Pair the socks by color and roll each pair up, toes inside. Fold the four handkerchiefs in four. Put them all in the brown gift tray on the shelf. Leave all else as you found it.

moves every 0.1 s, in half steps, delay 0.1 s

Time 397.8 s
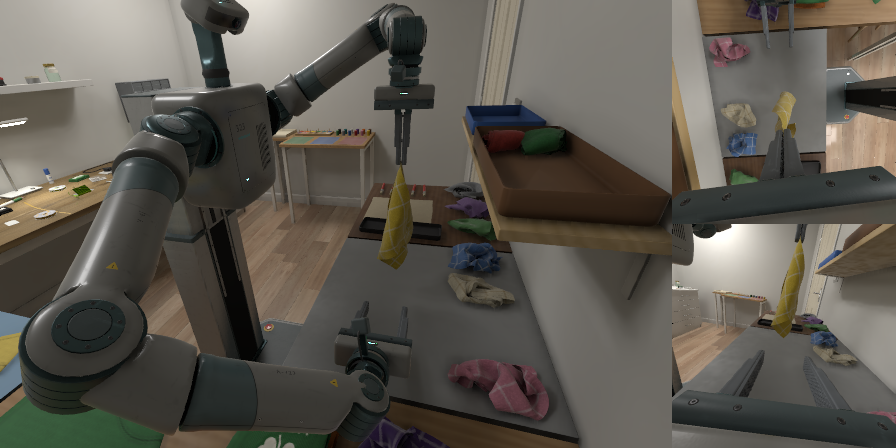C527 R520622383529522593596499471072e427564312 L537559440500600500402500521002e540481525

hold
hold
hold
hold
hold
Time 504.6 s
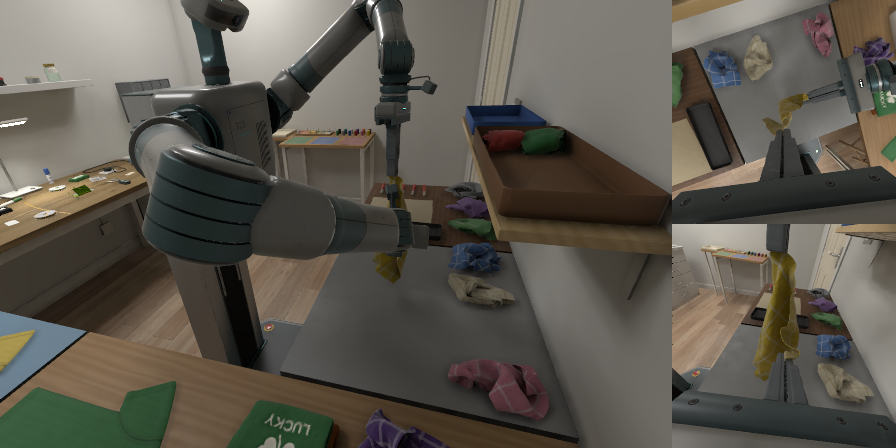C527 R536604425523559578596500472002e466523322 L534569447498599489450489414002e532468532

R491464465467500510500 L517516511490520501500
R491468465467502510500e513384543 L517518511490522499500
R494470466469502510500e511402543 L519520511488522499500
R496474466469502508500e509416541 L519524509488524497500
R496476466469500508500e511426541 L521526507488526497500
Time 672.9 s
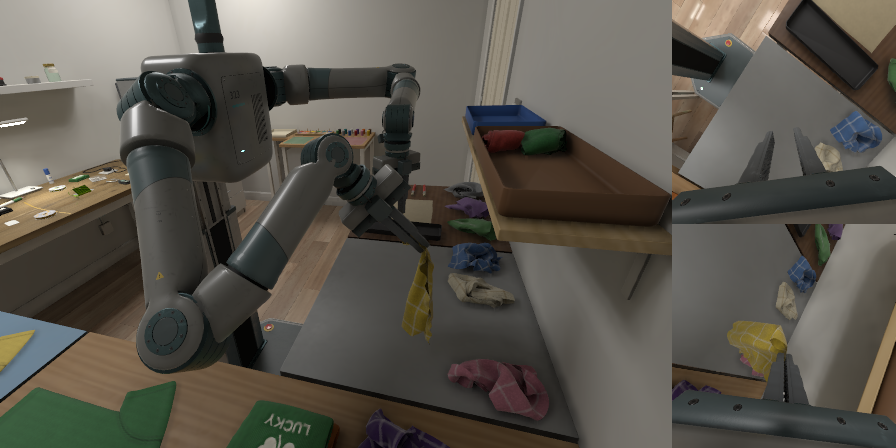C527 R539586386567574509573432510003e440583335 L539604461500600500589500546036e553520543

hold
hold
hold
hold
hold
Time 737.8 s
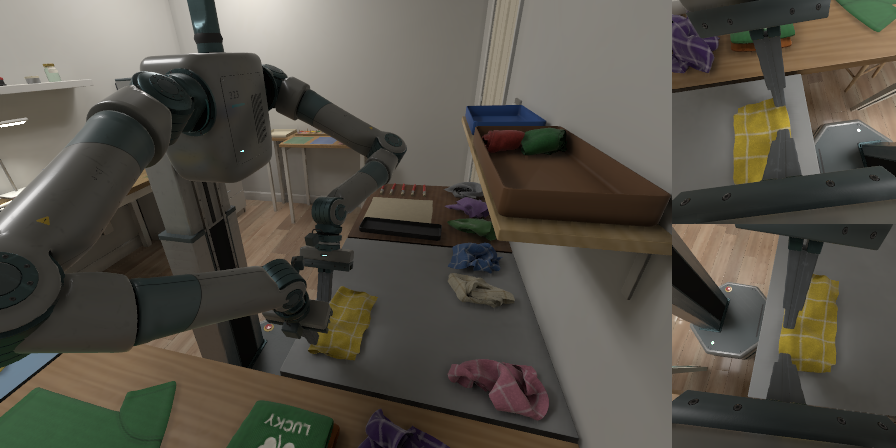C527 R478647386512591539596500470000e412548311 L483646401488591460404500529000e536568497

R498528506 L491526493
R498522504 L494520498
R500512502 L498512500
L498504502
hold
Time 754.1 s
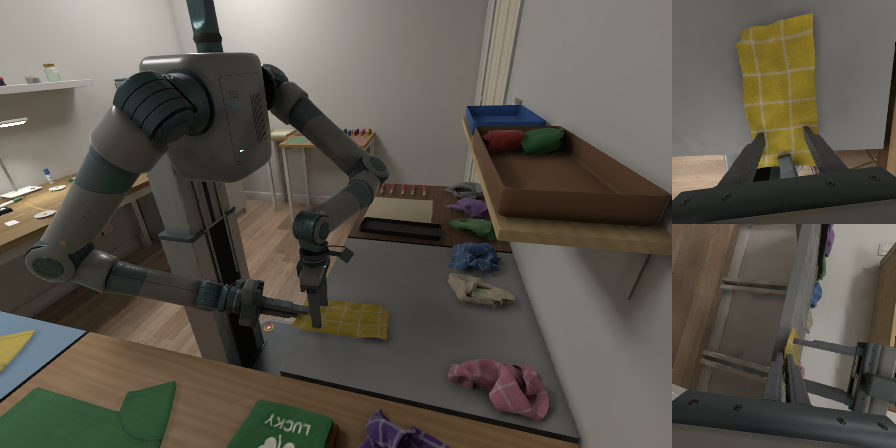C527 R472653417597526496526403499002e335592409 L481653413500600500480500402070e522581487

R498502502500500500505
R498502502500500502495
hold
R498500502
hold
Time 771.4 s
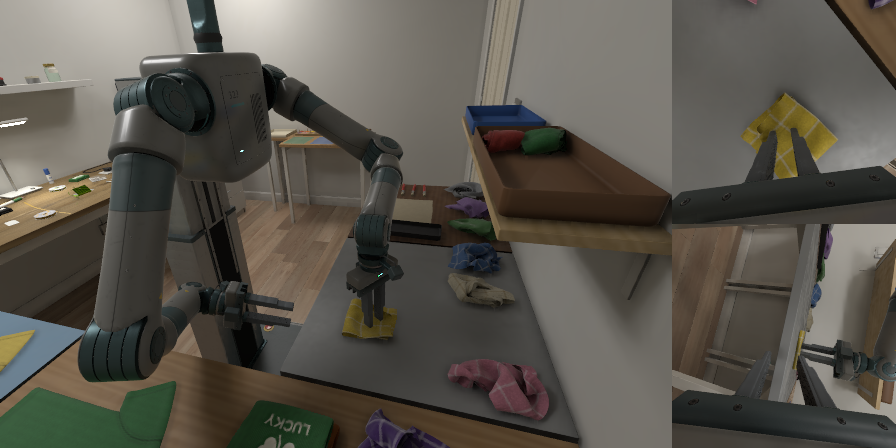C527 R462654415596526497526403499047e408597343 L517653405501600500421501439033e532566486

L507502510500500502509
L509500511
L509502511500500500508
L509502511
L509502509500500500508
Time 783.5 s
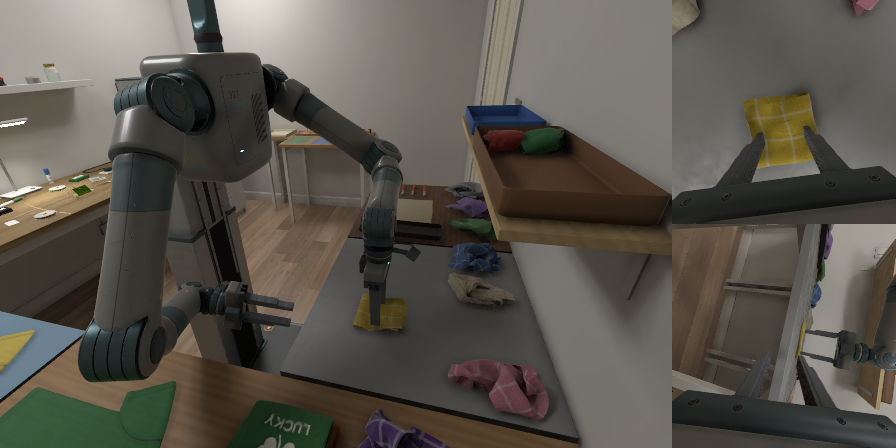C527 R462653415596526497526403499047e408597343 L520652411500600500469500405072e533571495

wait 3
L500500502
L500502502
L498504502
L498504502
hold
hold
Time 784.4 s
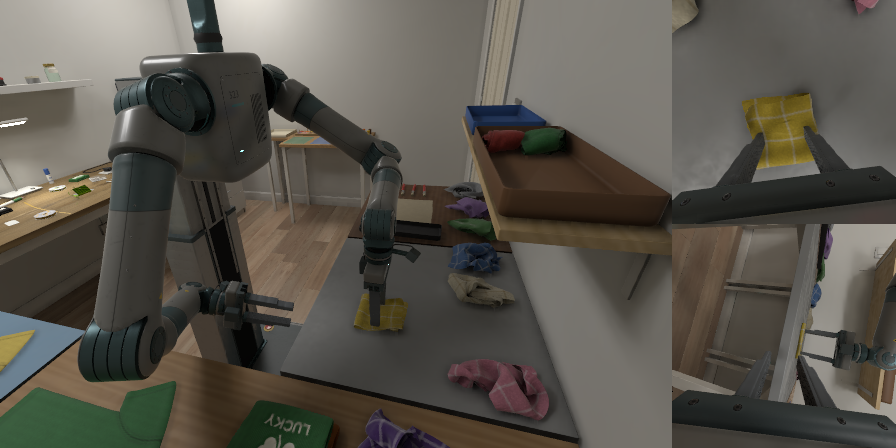C527 R462653415596526497526403499047e408597343 L520653411500600500469500405072e533572494

L498504502498502500500
L498504502498506500500
L496504502498512500500
L492502503498522500500
L490502501498530500500
L488502501498538500500
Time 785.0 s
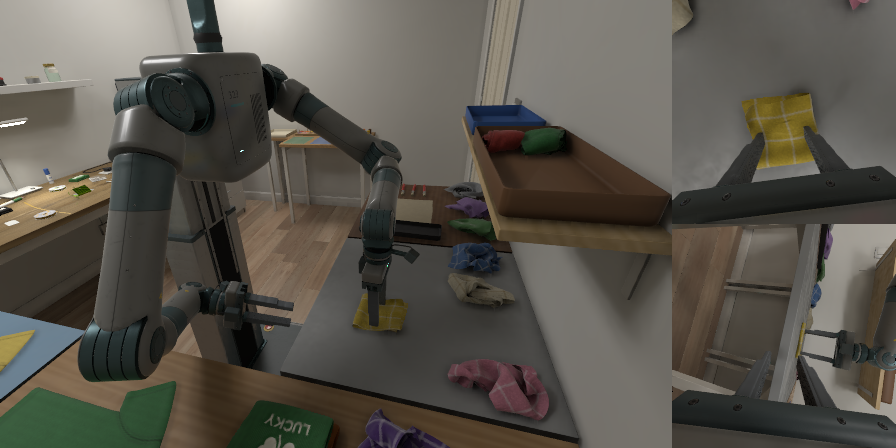C527 R462653415596526497526403499047e408597343 L519653412500600500463500407072e533571494

L488504501500540500500
L486504501500542500500
L486502501498544500500
L486502501498544502500
L486502503498544502500
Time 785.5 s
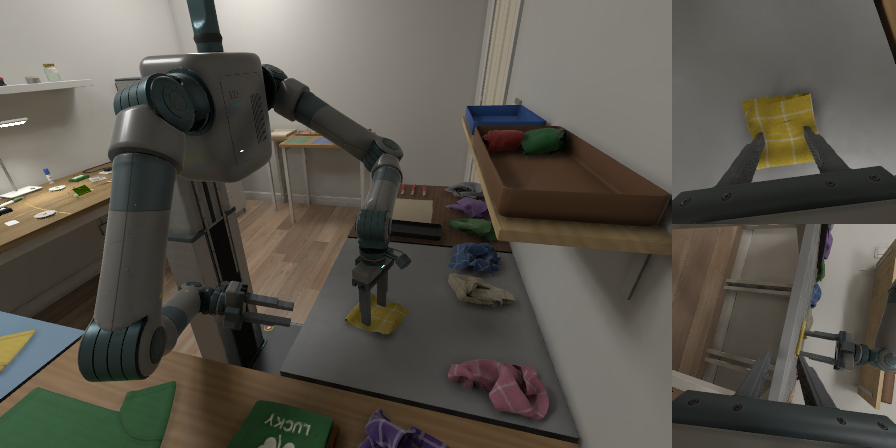C527 R462653415596526497526403499047e408597343 L517653411501600500435500424072e534569493

L486504503500544502500
L486504501500544500500
L486502501498544500500
L486502501498544500500
L486502503498544502500
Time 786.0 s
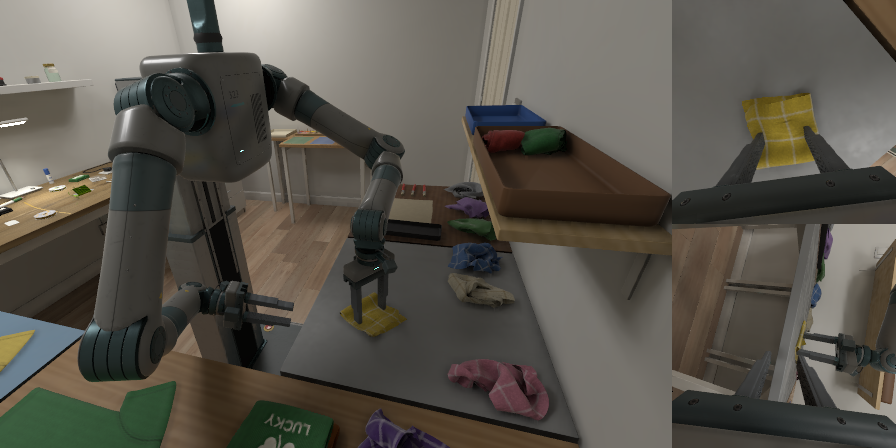C527 R462653415596526497526403499047e408597343 L514653411501600500414501449072e535566491

L486504503500544502500
L486502501500544502500
L484502501500544500500
L484502501498544500500
L484502501498544502500
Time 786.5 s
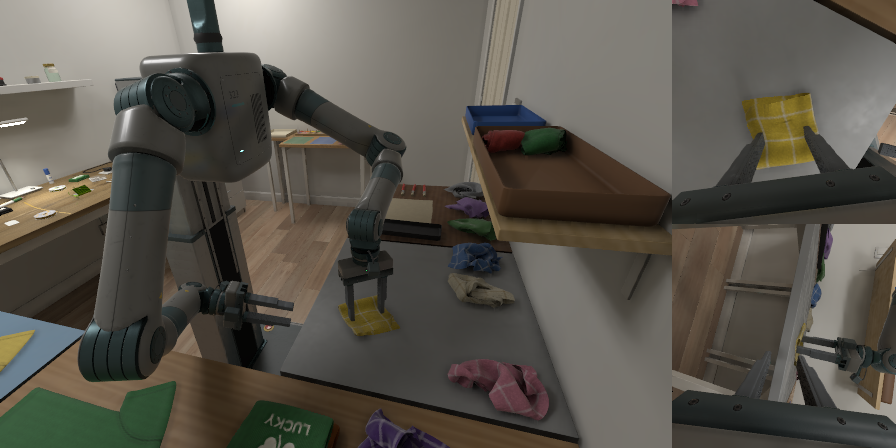C527 R462653415596526497526403499047e408597343 L512653411501600500403501477072e535564490

L484502501500544502500
L484504501500544502500
L482504499500544500500
L482502501500542502500
L482502501500542502500
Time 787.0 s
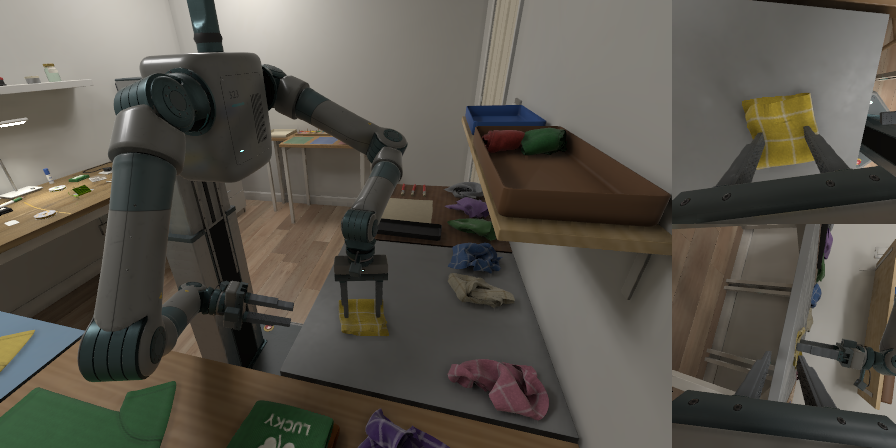C527 R462653415596526497526403499047e408597343 L508653411501600500401501513072e536561488

L484502503500544502500
L484504501500544500500
L486504501500536500500
L490504501500522502500
hold
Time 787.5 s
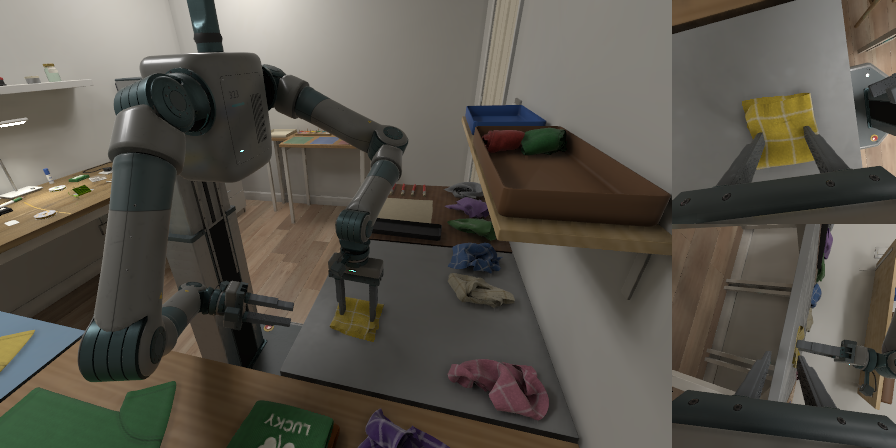C527 R462653415596526497526403499047e408597343 L506653411501600500409501541072e536559486

hold
hold
L496502502500504500500
L492502503500516500500
L486502503500530502500
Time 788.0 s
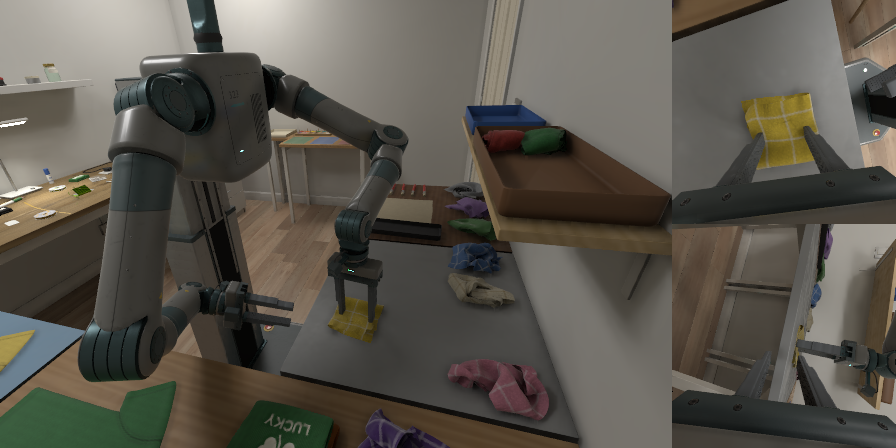C527 R462653415596526497526403499047e408597343 L505653411501600499411501546072e536559486

L482502503500540502500
L482502503500544502500
L482502503500544500500
L482504503502544500500
L480502501502544500500
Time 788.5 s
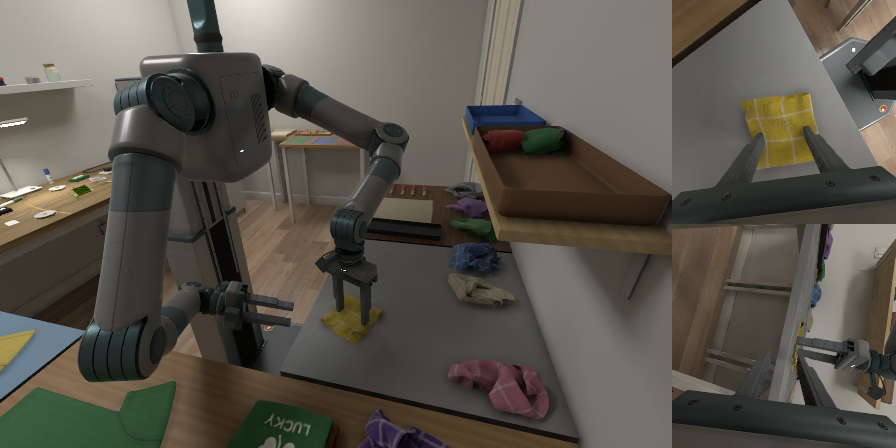C527 R462653415596526497526403499047e408597343 L502653411500600499429501571072e536557483

L478502502502544502500
L478502504500544502500
L478504504500544502500
L478502504500544502500
L476502504500542500500
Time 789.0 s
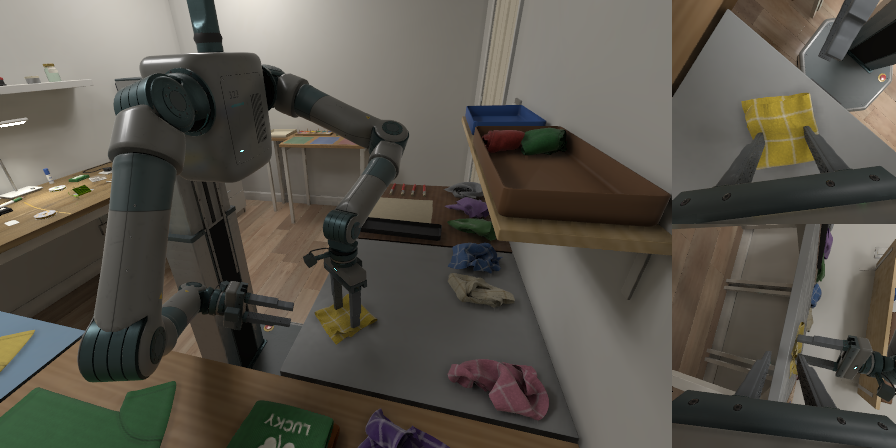C527 R462653415596526497526403499047e408597343 L498653411500600499456501590072e535554481

L476502504500542500500
L476504502502544500500
L478502502502544502500
L478502502502544502500
L476502504500542502500
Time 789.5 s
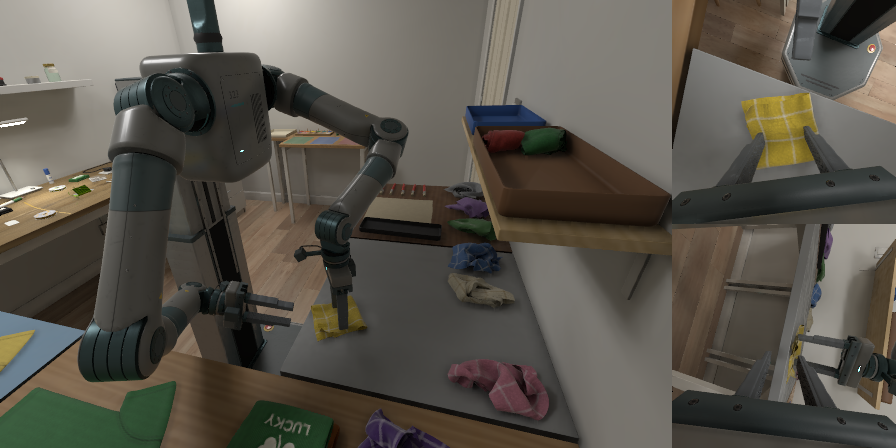C527 R462653415596526497526403499047e408597343 L494653410500600500487500599072e534552477

L472502504500538500500
L466504506500534500500
L461502509502530500500
L457502511502524500500
L455504511502522500500
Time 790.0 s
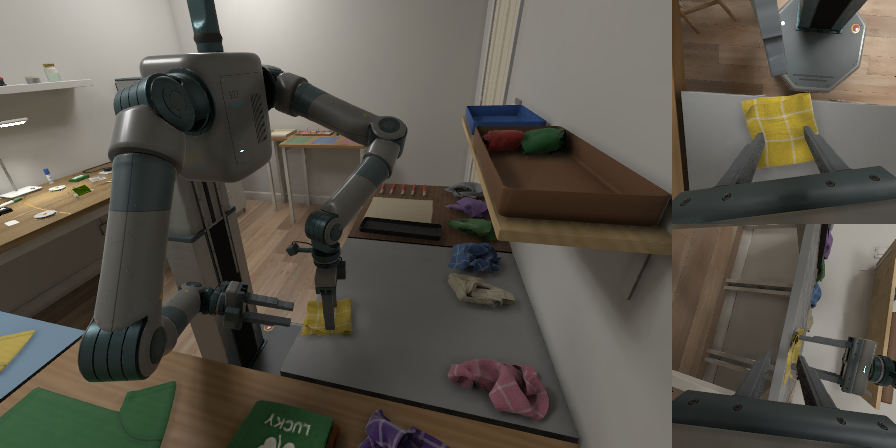C527 R462653415596526497526403499047e408597343 L487653411500600500512500599072e533551474

L457504509500518502500
L461502509500516502500
L471502508502512500500
L478504508502508500500
hold
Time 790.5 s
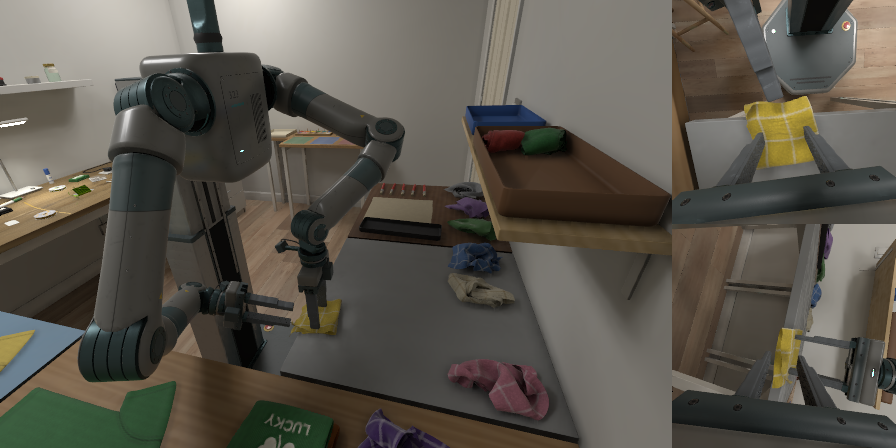C527 R462653415596526497526403499047e408597343 L480653412500600500522500597072e531552471

hold
hold
hold
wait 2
R500500502500500500503
R502500502500500500509
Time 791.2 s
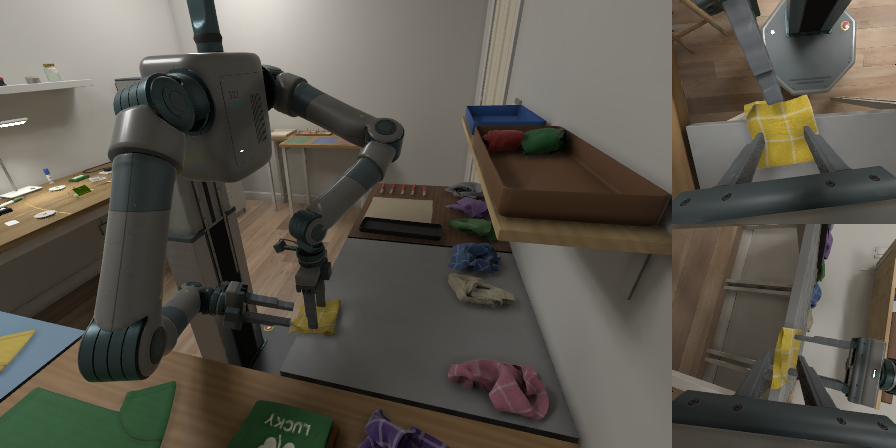C527 R462653415596526497526403499049e408598343 L479653412500600499523501597072e531552471

R504502502
R506502502
R510502499
R516502499
R524500500
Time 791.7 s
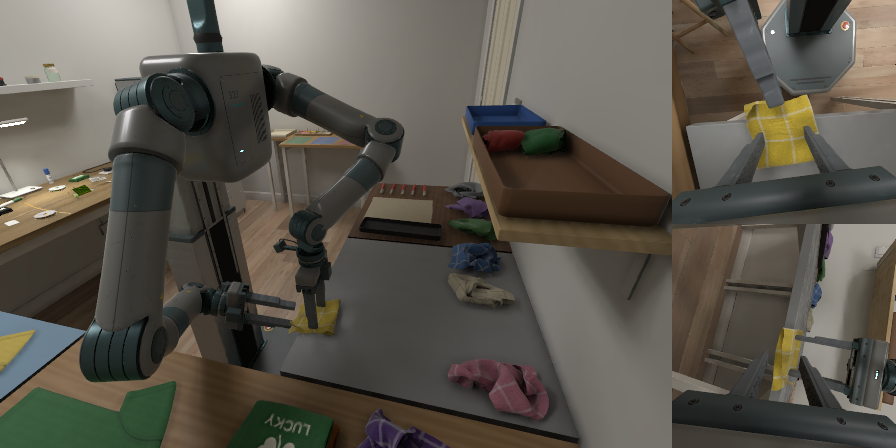C527 R463654415596526497526403499056e409597343 L479653412500600499523501597072e531552471

R528500500
R530498500
R528498500500502498494e522500500
R524498500
R518498501500500500487
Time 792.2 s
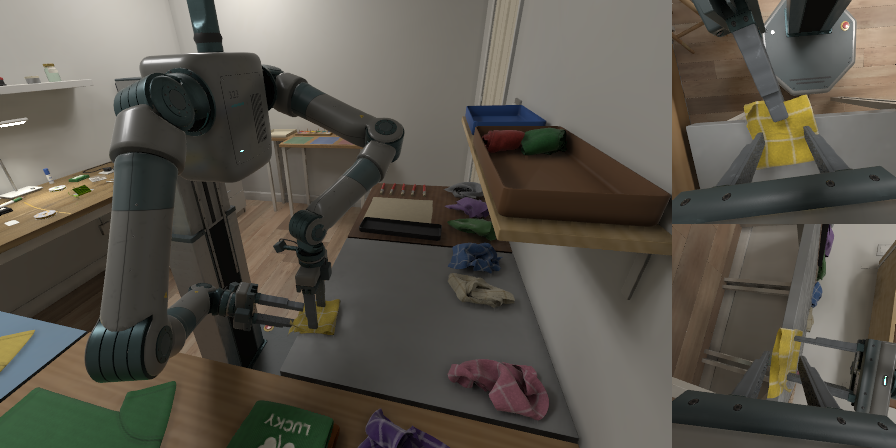C527 R469654415597526496525403499050e413598344 L479653412500600499523501597072e531552471

R510496501
R504496502500500500487
R500496502
R500496502500500500488
R498494502
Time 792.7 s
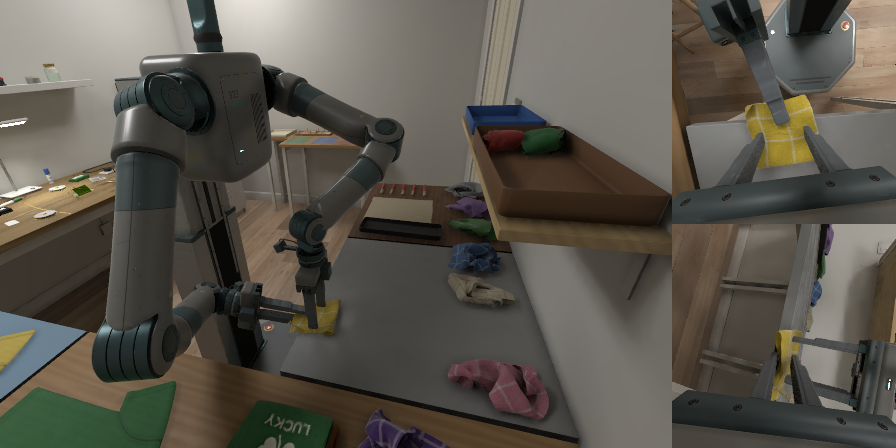C527 R472654415597526496525403499013e413597343 L479653412500600499523501597072e531552471

hold
R498496502
hold
R500496502498500500496
hold
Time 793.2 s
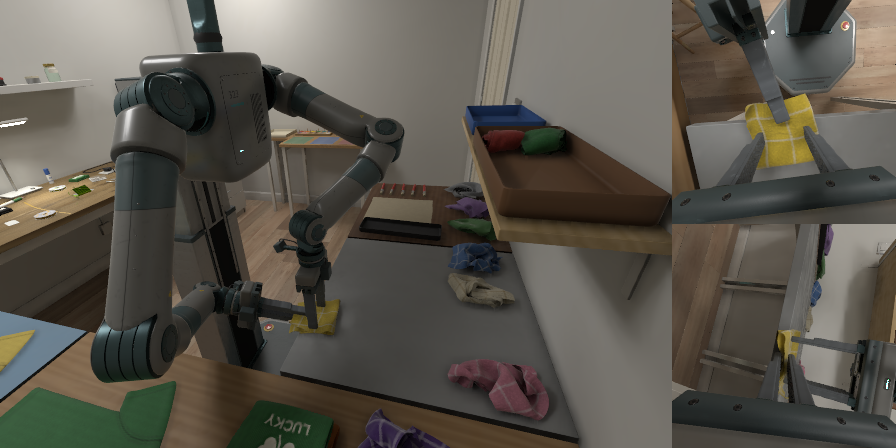C527 R471653415597526496526403499012e413597343 L479653412500600499523501597072e531552471

hold
hold
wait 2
R498498502500500500495
hold
R498500500
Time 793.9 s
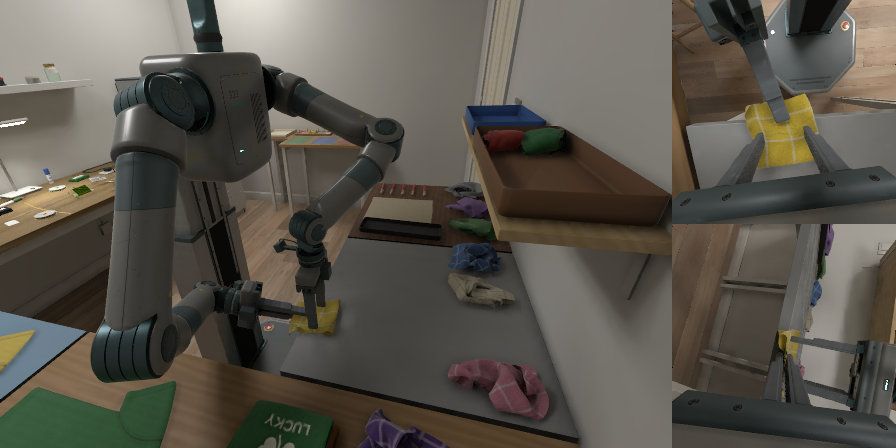C527 R472653415597526496526403499003e413597343 L479653412500600499523501597072e531552471

R498502500500500500500
hold
R498500502
hold
hold
L496492504
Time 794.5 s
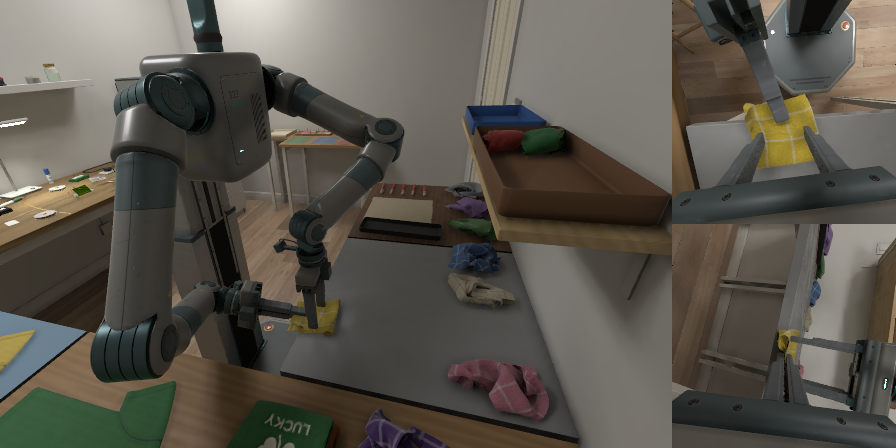C527 R472653415597525496525403499003e413597343 L479653412500600499523501597072e531552471

R498500502500500502500 L499478508502500500497
L509456517502498500500
L520440529502492500500
L536438550500486500500
L547444567500480500495
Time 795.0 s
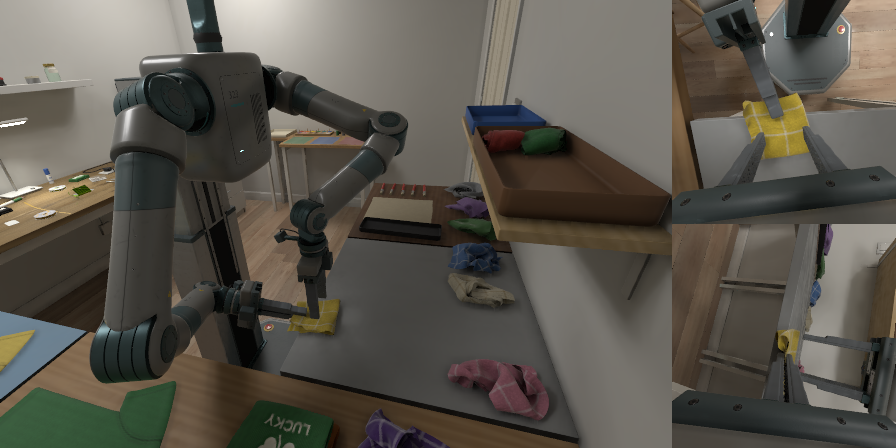C527 R472653415597526496526403499003e413597343 L481645415500600500520500598069e533548473

L556448578500476500500
L558452580500474500496
R500494502500498500500 L558454578502472500500
R504486502500492502500 L557458574502470500500
R512472503500484502500 L559466564502468500500
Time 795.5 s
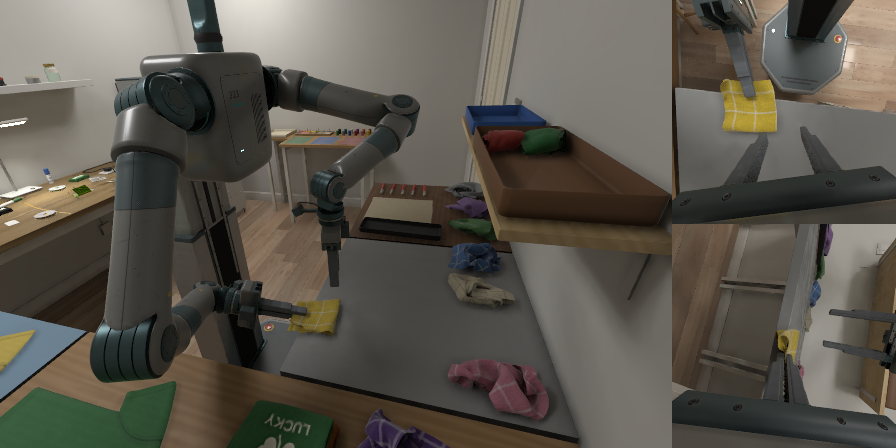C527 R472652415597526498526403499003e413596342 L495634433500600500499500600060e547538494

R518456503500476504500 L558474554500464500496
R526440504498470502500 L557480544500462500500
R530430504498464504500e527412426 L557484540500460500500
R534424504500464502500e529404426 L557486536502458500500
R538420501500464502500 L557488536502458500495
